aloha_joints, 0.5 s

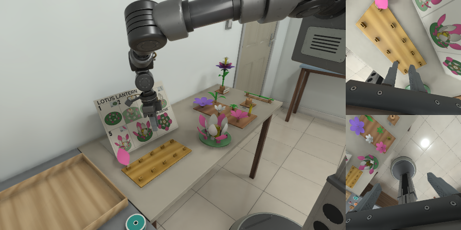R joints 138 28 -94 134 -71 43 -147, 341 -157 613, 0 0 -100, -20 -98 0, 110. L joints 62 66 -96 79 -61 4 -12, 398 536 156, -10 -14 -99, 91 -41 -3, 26. Torso joints 929. Base. Camera -318 726 623, 82 -31 -49, -35 -94 0
[1.090, 1.152, -1.680, 1.382, -1.059, 0.073, -0.201, 0.24, 2.406, 0.483, -1.637, 2.332, -1.241, 0.751, -2.558, 1.00, 0.929, 0.000, 0.000, 0.000]

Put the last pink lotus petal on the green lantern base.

[1.103, 1.041, -1.757, 0.779, -1.158, 0.302, -0.003, 0.24, 2.410, 0.483, -1.636, 2.328, -1.243, 0.757, -2.562, 1.00, 0.927, 0.000, 0.000, 0.000]
